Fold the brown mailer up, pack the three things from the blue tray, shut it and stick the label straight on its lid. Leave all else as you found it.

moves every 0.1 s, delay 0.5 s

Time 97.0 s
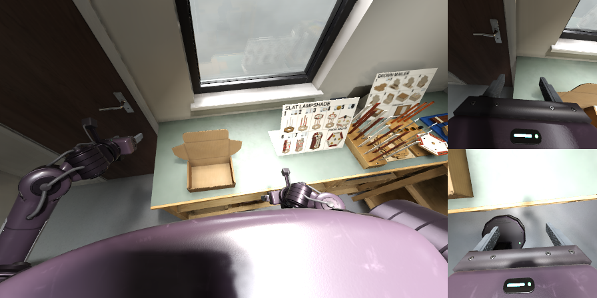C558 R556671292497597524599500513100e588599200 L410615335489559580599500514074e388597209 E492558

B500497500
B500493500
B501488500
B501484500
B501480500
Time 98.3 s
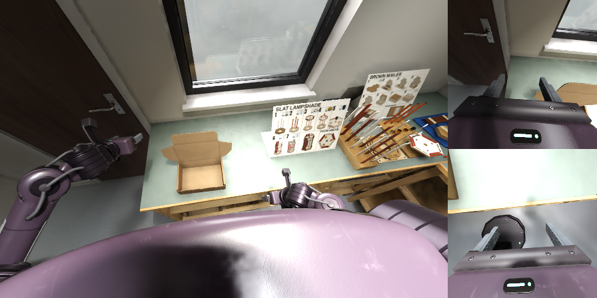C558 R557671292497597524599500513100e587599200 L410615334489559580599500514074e387597209 E492558

B502450499
B503447499
B503445499
B503443499
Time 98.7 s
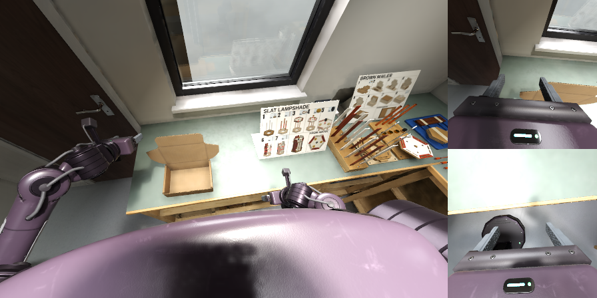C558 R557671292497597524599500513100e586599199 L410615334489559580599500514074e387597209 E492558

B503441499
B504438499
B504436499
B504435499
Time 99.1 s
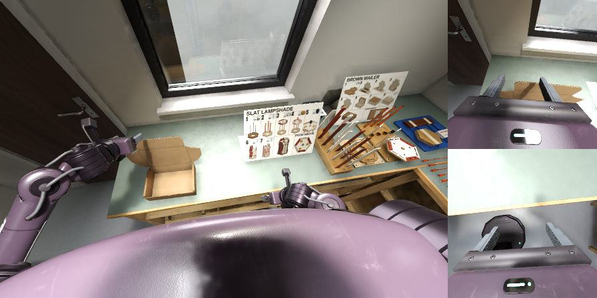C558 R557671292497597524599500513100e586599199 L410615334489559580599500514074e386597209 E492558

B504434499
B504432499
B504432500
B504431500
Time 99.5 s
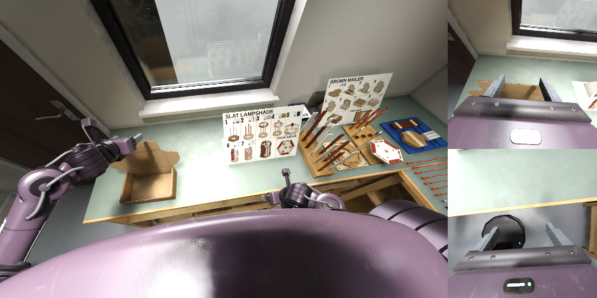C558 R557671292497597524599500513100e585599199 L410615334489559580599500514074e385597208 E492558

B504430499
B504430498
B504430499
B504430499
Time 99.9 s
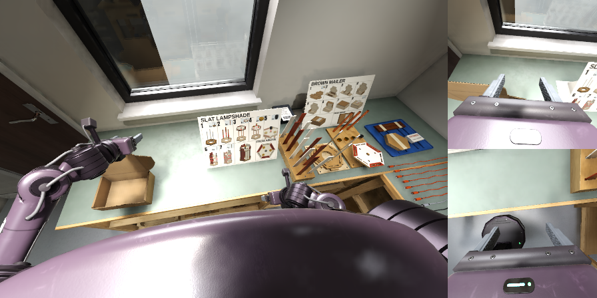C558 R557671292497597524599500513100e588599200 L409615334489559580599500514074e388597209 E492558

B504431499
B504432499
B504432499
B504433499
